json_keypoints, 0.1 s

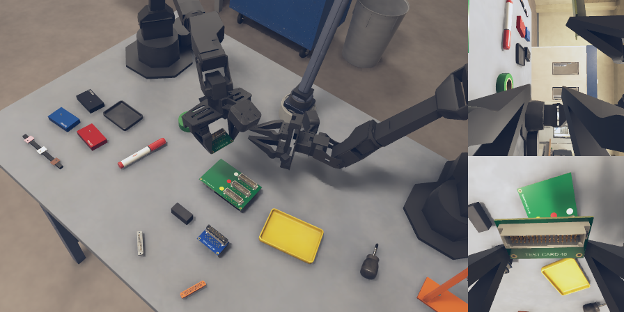R 326 -42 153, 7 23 -97, -96 28 0, 59. L 230 -13 122, 29 -96 -6, -6 -8 99, 26. Camera 780 241 811, -54 -29 -79, -57 82 9
{"right": {"points": [317.3, -70.0, 268.9, 363.6, -52.7, 152.7, 287.9, -31.0, 152.5]}, "left": {"points": [195.7, 101.6, 129.0, 228.8, -14.9, 144.8, 231.7, -11.2, 99.0]}}

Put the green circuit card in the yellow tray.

{"right": {"points": [293.2, -83.1, 263.4, 326.9, -46.1, 149.0, 258.1, -47.2, 149.1]}, "left": {"points": [195.6, 101.9, 128.9, 228.7, -14.7, 144.5, 231.6, -10.9, 98.8]}}
